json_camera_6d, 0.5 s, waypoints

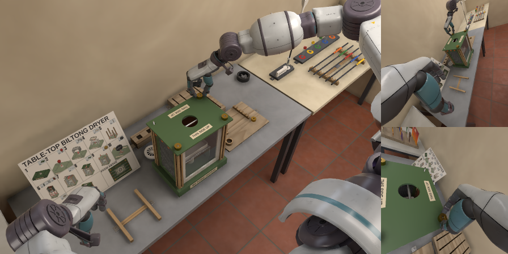R 35 -142 1376, 2 66 75, -100 -4 6, 9, tips 17 36 153, 26 75 155, 9 56 87. L -251 249 850, 0 66 75, -8 75 -66, 77, tips 21 -9 154, 30 -106 155, 6 -107 154. Base. Camera 1241, 0 -66 -75
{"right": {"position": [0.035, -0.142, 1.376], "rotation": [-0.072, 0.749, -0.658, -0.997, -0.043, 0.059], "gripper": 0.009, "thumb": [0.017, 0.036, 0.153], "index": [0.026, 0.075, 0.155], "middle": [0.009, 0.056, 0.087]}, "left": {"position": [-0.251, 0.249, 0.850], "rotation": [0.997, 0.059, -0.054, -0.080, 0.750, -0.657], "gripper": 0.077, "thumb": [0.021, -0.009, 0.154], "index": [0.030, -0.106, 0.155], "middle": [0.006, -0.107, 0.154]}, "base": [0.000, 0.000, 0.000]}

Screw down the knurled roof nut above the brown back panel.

{"right": {"position": [0.036, -0.141, 1.376], "rotation": [-0.072, 0.750, -0.657, -0.997, -0.042, 0.062], "gripper": 0.017, "thumb": [0.015, 0.032, 0.153], "index": [0.029, 0.080, 0.155], "middle": [0.009, 0.056, 0.086]}, "left": {"position": [-0.251, 0.249, 0.849], "rotation": [0.997, 0.059, -0.054, -0.080, 0.750, -0.657], "gripper": 0.077, "thumb": [0.021, -0.009, 0.154], "index": [0.030, -0.106, 0.155], "middle": [0.006, -0.107, 0.154]}, "base": [0.000, 0.000, 0.000]}
